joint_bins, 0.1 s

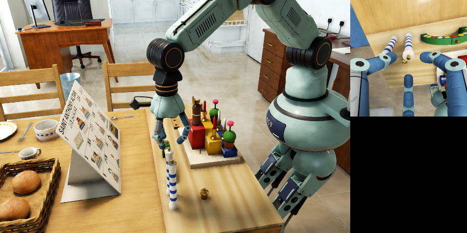R joints -23 39 75 -3 59 155, 541 238 220, 0 0 -100, -65 -76 0, 46, tips 0 -32 146, 27 15 146, -27 15 146. Torso joints 284. Base. Camera 636 922 663, -15 -87 -47, -98 18 -2

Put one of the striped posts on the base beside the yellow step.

128 132 130 128 123 128 75 128 126 129 132 130 130 124 130 130 128 128 128 128
